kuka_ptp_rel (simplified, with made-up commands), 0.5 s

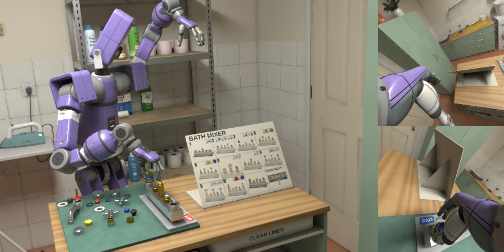R joints 23 32 -15 121 31 -83 12, 427 -183 107, 0 0 -100, 95 31 0, 41, tips 14 17 124, 24 73 125, 6 74 125, -10 40 66. L joints 16 133 35 95 126 -83 28, 348 279 616, 0 0 -100, -100 0 0, 96, tips 15 12 123, 21 -106 124, 4 -106 125, -13 -107 122. Torso joints 525. Base. Camera 1454 -1400 704, -55 80 -24, 83 55 -7

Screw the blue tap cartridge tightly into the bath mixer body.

R: PTP_REL {A1 -0.16, A2 8.30, A3 5.17, A4 -7.43, A5 20.03, A6 6.65, A7 -20.71}
R: GRIP(37.7)
R: SET_thumb({thumb_x -1.8, thumb_y 0.2, thumb_z -0.3})
R: SET_middle({middle_x 0.2, middle_y -1.2, middle_z -0.5})
L: PTP_REL {A1 0.11, A2 0.03, A3 0.03, A4 0.12, A5 0.04, A6 -0.03, A7 0.11}
SET_base({forward 0.2, left 0.3, turn_left 0.02})
